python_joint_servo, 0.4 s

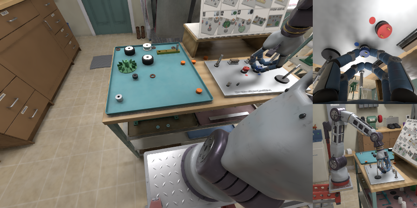R joints 44 6 119 -8 39 -69, 653 -353 37, 15 -26 -95, 86 51 -1, 18, tips 18 -17 146, 18 17 145, -18 5 142, -18 -7 142. Torso joints 156. Base. Camera 318 179 317, 57 -9 -81, -16 -99 0
arm.servo_j([0.765, 0.098, 2.069, -0.136, 0.683, -1.209])
arm.gripper.move(0.018)
arm.move_thumb(0.018, -0.017, 0.146)
arm.move_index(0.018, 0.017, 0.145)
arm.move_middle(-0.018, 0.005, 0.142)
arm.move_ring(-0.018, -0.007, 0.142)
torso.move(0.156)
base.move(0.000, 0.000, 0.000)

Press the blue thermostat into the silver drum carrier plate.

arm.servo_j([0.764, 0.096, 2.066, -0.137, 0.687, -1.208])
arm.gripper.move(0.003)
arm.move_thumb(0.018, -0.003, 0.141)
arm.move_index(0.018, 0.000, 0.140)
arm.move_middle(-0.018, -0.001, 0.139)
arm.move_ring(-0.018, 0.000, 0.140)
